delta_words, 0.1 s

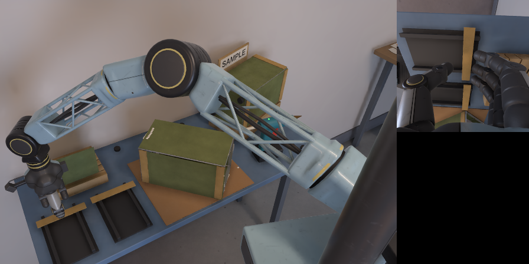R -413 904 690, 4 100 -2, -51 4 86, 39, tips 0 -32 176, 30 30 178, 0 30 178, -30 30 178. Base. Camera 986, 2 65 76, 100 -3 0

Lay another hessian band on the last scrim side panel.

R left 6 down 9 away 4 tipaway 1 ccw 1 tipleft 2 close 1t500500500i500499500m500499500r500499500 B500500500
